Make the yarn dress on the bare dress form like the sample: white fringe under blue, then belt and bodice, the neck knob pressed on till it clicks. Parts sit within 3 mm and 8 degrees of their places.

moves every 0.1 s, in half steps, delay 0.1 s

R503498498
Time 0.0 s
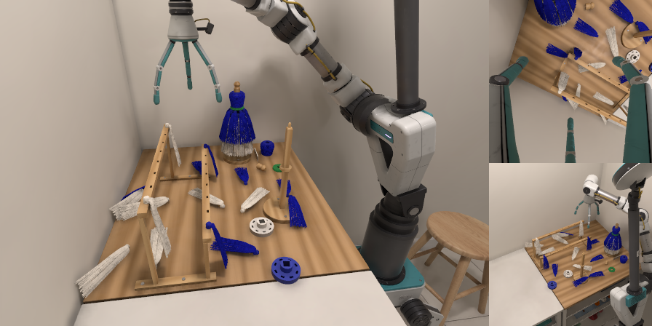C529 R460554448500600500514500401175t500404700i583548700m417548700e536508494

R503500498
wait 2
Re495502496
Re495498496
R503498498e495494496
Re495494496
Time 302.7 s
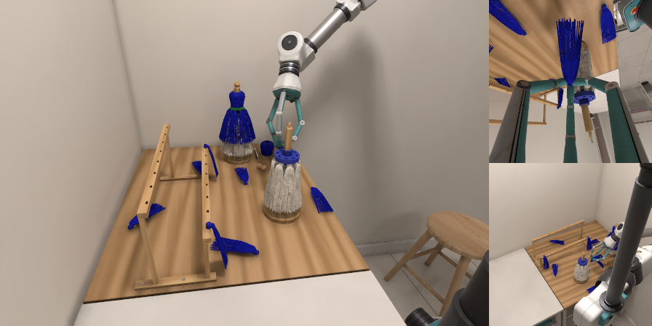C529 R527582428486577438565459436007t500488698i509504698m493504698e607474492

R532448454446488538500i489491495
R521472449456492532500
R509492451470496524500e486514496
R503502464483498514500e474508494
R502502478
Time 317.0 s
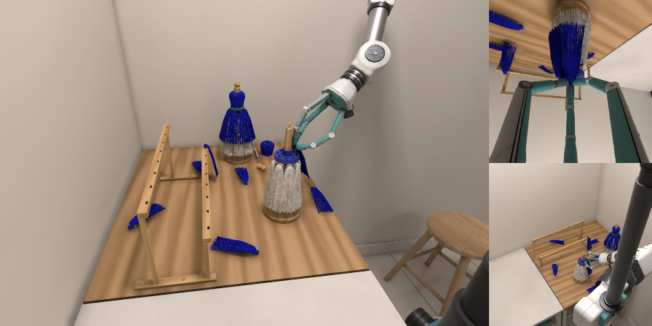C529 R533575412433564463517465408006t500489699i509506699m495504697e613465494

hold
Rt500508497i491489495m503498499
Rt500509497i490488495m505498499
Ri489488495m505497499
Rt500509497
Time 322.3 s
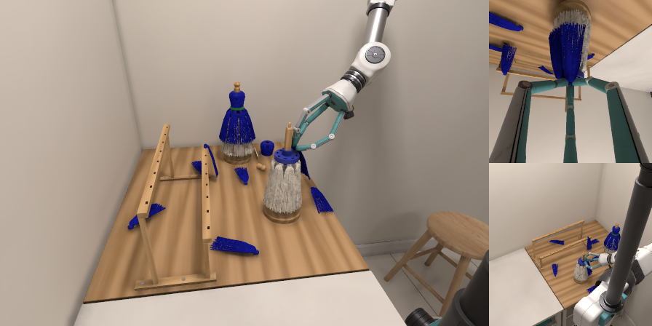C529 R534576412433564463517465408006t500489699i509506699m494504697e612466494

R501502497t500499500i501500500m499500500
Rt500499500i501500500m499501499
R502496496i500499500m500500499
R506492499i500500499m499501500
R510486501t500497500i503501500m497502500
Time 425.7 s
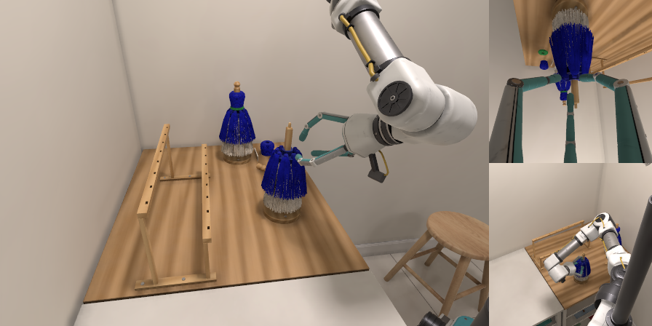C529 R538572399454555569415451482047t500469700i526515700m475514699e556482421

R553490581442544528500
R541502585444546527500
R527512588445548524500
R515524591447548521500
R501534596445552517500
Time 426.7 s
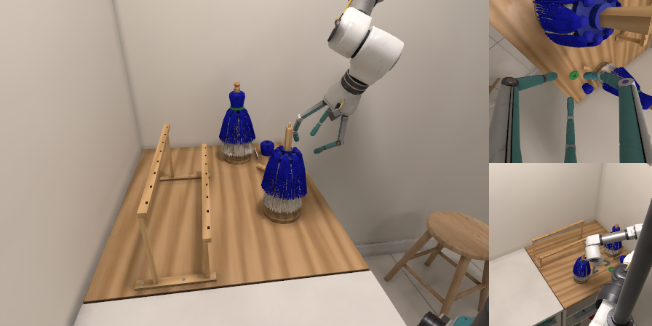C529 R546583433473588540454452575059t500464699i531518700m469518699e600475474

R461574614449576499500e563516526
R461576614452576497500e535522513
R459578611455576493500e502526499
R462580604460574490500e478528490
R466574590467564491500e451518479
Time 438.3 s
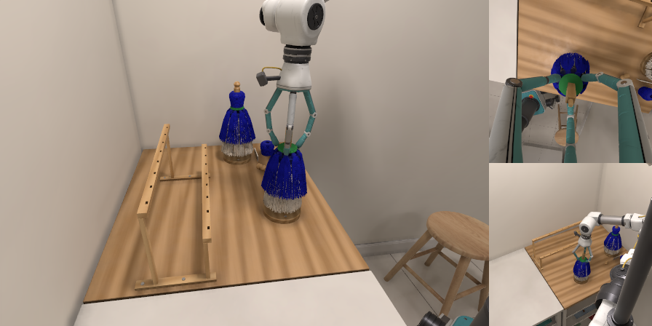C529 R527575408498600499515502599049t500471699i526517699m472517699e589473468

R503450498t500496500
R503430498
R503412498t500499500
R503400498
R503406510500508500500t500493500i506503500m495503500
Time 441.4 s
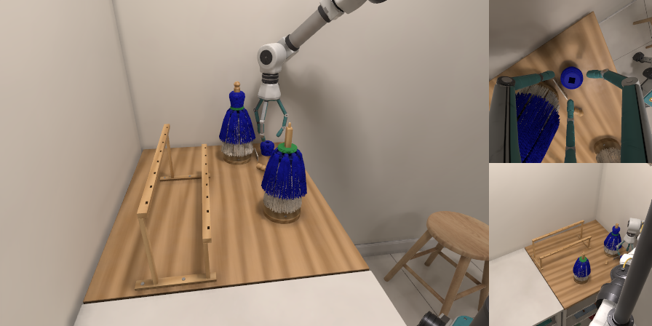C529 R523607500500600500561500421072t500458699i537521700m463521699e590480468

R509526492
R509538495
R507540496t500502501i497499500m502499501
R507534496t500503500i495497499m504498500
R506524494t500509499i489494498m511494498
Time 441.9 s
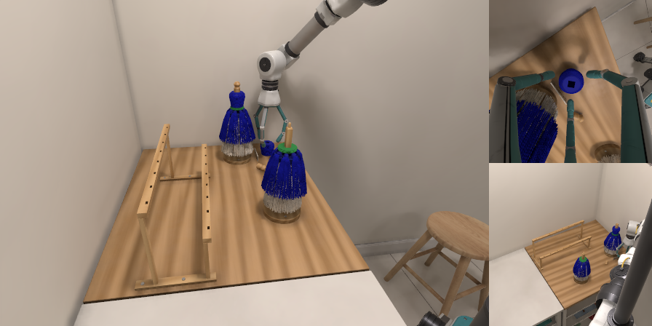C529 R523615499500600500562500421068t500460700i535520700m465520700e585483464

R508512493t500503500i497498500m503498500
Rt500499501i503501501m498501501
Rt500496501i505503501m495503501
Rt500503500i497498500m503498500
R506492494t500505500
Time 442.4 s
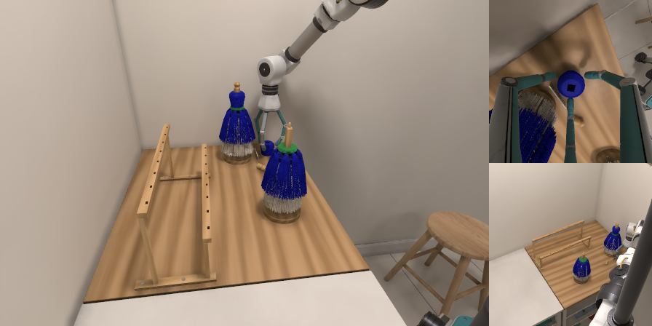C529 R523617499500600500562500421064t500461700i533519700m467519700e584484462

Rt500505500
Rt500501500
Rt500505499i493496499m507496499
Rt500510498i487493497m514492497
Rt500515496i481489494m519489494
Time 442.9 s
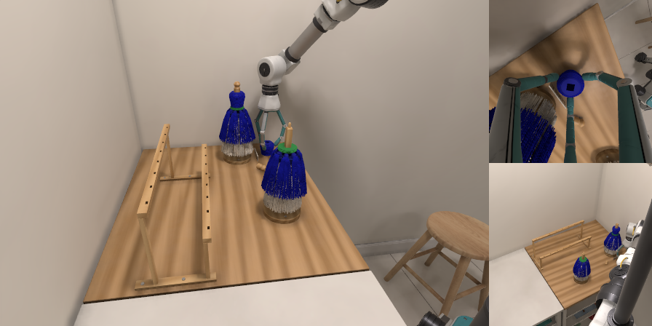C529 R523617499500600500562500421051t500468699i527515699m472515699e584484462

hold
R506490494
R506482494i482490495
R506470494
R506452494
R507442496
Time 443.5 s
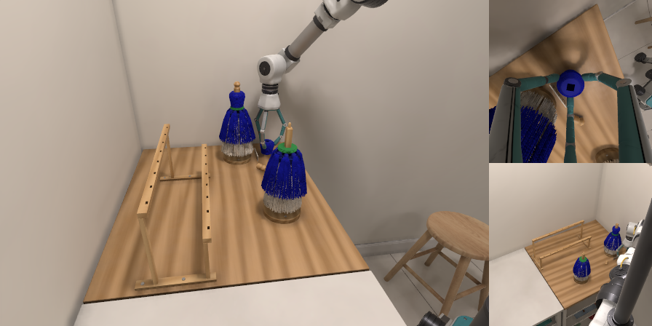C529 R523615499500600500562500421048t500470698i526515699m474515699e585483464

R507450496
R509466495
hold
hold
hold
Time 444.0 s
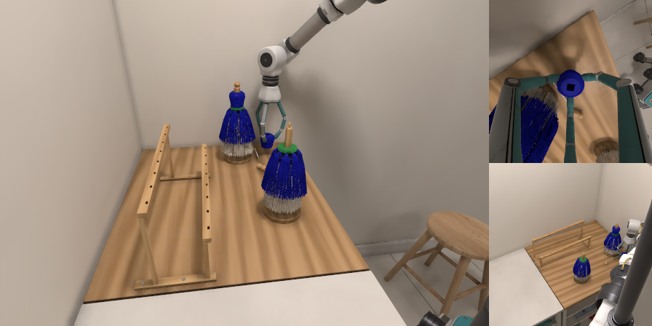C529 R523609499500600500562500421048t500470698i526515699m473515699e589480467

Ri482489495m518491495
hold
R506492494
R507490492
R507488489
hold
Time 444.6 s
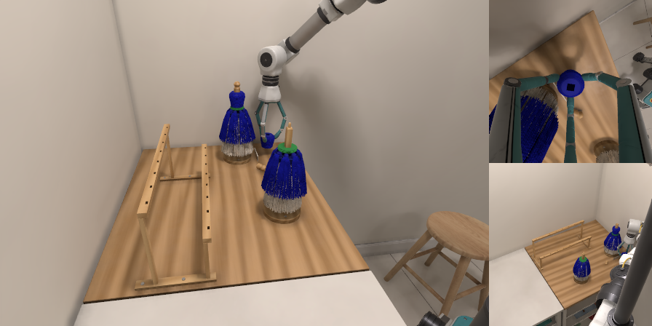C529 R523609499500600500562500421048t500470698i527515699m474515699e589480467

hold
hold
hold
R509478474500506500500
R509462456500512500500
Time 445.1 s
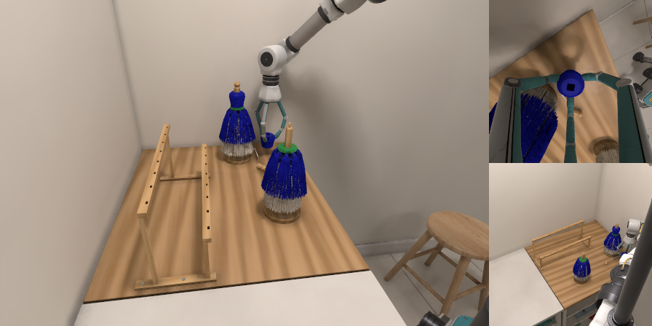C529 R523609499500600500561500421048t500470698i527515699m474515699e590480468

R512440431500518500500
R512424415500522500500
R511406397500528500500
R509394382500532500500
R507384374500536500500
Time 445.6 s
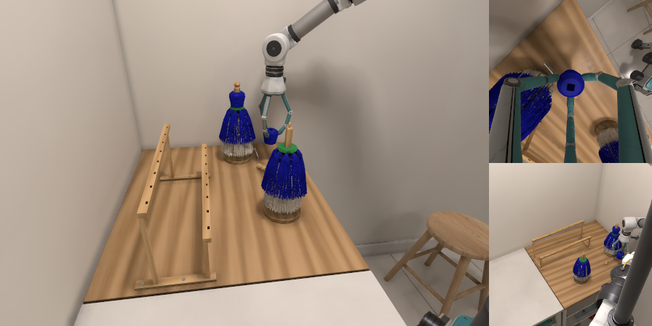C529 R525597484500600500550500413048t500470698i527515699m474515699e599473474

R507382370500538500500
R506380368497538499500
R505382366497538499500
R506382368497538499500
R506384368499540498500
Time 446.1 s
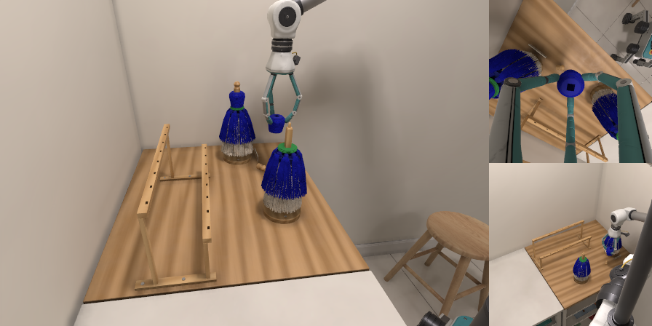C529 R526574459499600500527500404048t500470698i527515699m474515699e607465477

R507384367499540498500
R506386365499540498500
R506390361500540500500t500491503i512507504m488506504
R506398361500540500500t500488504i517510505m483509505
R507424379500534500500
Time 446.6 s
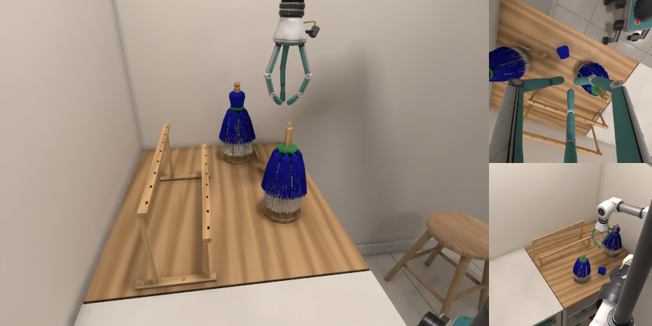C529 R527552432499600499500499400031t500475698i518510698m482511698e605462476

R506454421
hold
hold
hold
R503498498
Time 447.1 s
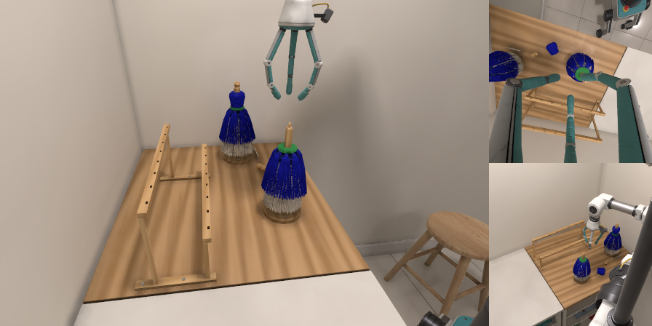C529 R528545420499600500488500401048t500470700i526515699m474515699e599464474

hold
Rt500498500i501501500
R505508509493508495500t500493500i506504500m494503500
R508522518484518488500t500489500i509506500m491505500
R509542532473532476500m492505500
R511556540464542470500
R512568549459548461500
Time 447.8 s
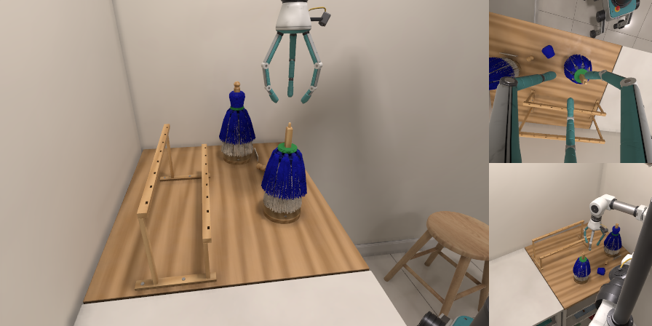C529 R529548421505600493480494402067t500460700i534520699m466520699e600464474

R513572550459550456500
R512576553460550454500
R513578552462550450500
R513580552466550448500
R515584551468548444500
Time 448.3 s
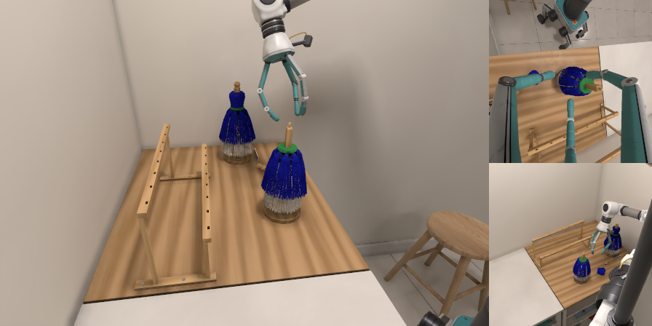C529 R532562429527588462446481418069t500459700i535521699m465521699e597467472

R518586552471548450500
R521586553476550454500
R523580553484552472500
R529570550493554492500
R534560547501556511500
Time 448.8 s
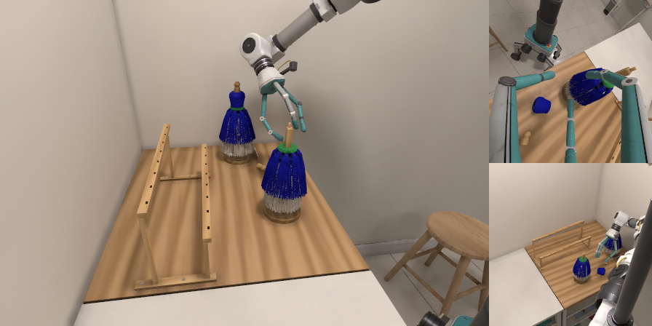C529 R536580439535566434415493448069t500459700i535521699m465521699e586481465

R539554545505556520500
R540550542504556523500
R539548540502556524500
R536548539499556526500
R536548539497554527500
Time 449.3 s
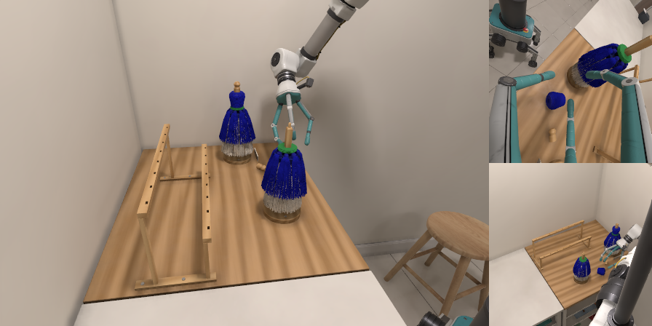C529 R539590446504568427404483478070t500459700i535521699m465521699e593471470

R536550539492552527500
R532550537490550527500
R529550534487548526500
R524552530485546527500
R518556527483544526500
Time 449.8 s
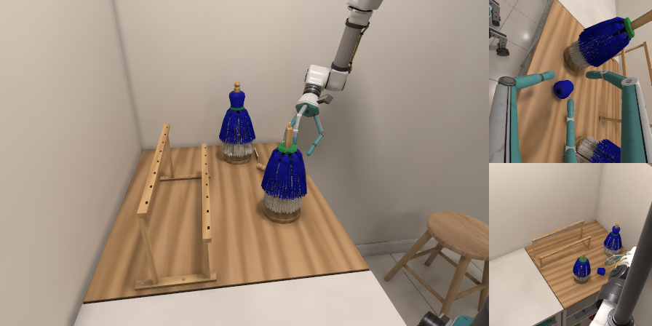C529 R544601454464559428408465517070t500459700i535521699m465521699e593475470

R511562519481542527500e464638456
R503558510483534523500e485632465
R499550503487528517500
R504540500489520513500
hold
